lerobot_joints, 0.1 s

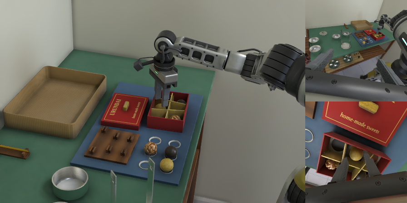R joints -53 35 78 88 -120 98 -40, 13 -657 72, 0 0 -100, -28 -96 0, 40. L joints 37 53 -4 141 -63 72 -16, 271 91 385, 6 -91 -41, -100 -3 -8, 110. Torso joints 437. Base. Camera 941 270 878, -59 -61 -53, -74 67 5
{"right_j1.pos": -53.2, "right_j2.pos": 35.4, "right_j3.pos": 77.6, "right_j4.pos": 87.6, "right_j5.pos": -119.9, "right_j6.pos": 98.3, "right_j7.pos": -39.8, "right_grip.pos": 37, "left_j1.pos": 37.5, "left_j2.pos": 53.1, "left_j3.pos": -4.1, "left_j4.pos": 141.5, "left_j5.pos": -63.2, "left_j6.pos": 71.8, "left_j7.pos": -16.4, "left_grip.pos": 100, "t1.pos": 437.0, "forward.pos": 0.0, "left.pos": 0.0, "turn_left.pos": 0.0}

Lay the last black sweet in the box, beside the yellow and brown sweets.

{"right_j1.pos": -52.2, "right_j2.pos": 33.3, "right_j3.pos": 80.0, "right_j4.pos": 89.8, "right_j5.pos": -120.0, "right_j6.pos": 97.8, "right_j7.pos": -34.3, "right_grip.pos": 37, "left_j1.pos": 37.5, "left_j2.pos": 53.1, "left_j3.pos": -4.2, "left_j4.pos": 141.5, "left_j5.pos": -63.3, "left_j6.pos": 71.8, "left_j7.pos": -16.4, "left_grip.pos": 100, "t1.pos": 436.9, "forward.pos": -0.1, "left.pos": 0.1, "turn_left.pos": 0.0}
